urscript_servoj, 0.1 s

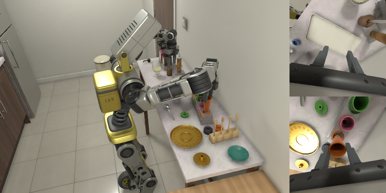R joints 122 33 -122 97 -64 75 -67, 458 -154 162, 0 0 -100, 87 50 0, 42. L joints 113 61 -105 103 102 -92 -19, 429 301 171, -1 0 -100, 87 50 -1, 50. Torso joints 464. Base. Camera -114 -1050 923, 19 79 -58, 95 -29 -8
servoj([2.1305, 0.5705, -2.1290, 1.6912, -1.1196, 1.3072, -1.1614]) # right
rq_move(158) # right
servoj([1.9702, 1.0703, -1.8409, 1.7988, 1.7815, -1.6123, -0.3399]) # left
rq_move(140) # left
set_torso([0.464])
set_base([0.000, 0.000, 0.0000])

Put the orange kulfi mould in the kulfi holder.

servoj([2.0962, 0.5752, -2.1742, 1.7205, -1.1568, 1.2168, -1.1488]) # right
rq_move(167) # right
servoj([1.9700, 1.0705, -1.8413, 1.7999, 1.7805, -1.6115, -0.3400]) # left
set_base([0.000, 0.000, -0.0003])
